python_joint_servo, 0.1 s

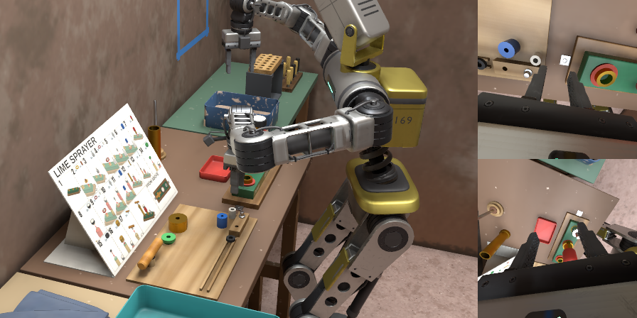R joints 109 78 -84 119 -74 109 121, 334 -335 292, 0 0 -100, -97 -23 0, 64. L joints 85 23 -99 112 81 -81 -112, 349 34 87, 1 0 -100, -38 -92 0, 35. Torso joints 396. Base. Camera 444 1630 1021, -5 -88 -47, -100 4 4
right.servo_j([1.906, 1.357, -1.463, 2.074, -1.286, 1.911, 2.106])
right.gripper.move(0.064)
left.servo_j([1.480, 0.396, -1.732, 1.956, 1.412, -1.418, -1.955])
left.gripper.move(0.035)
torso.move(0.396)
base.move(0.000, 0.000, 0.000)

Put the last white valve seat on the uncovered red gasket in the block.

right.servo_j([1.905, 1.358, -1.464, 2.074, -1.288, 1.911, 2.105])
left.servo_j([1.476, 0.498, -1.756, 1.970, 1.400, -1.396, -2.076])
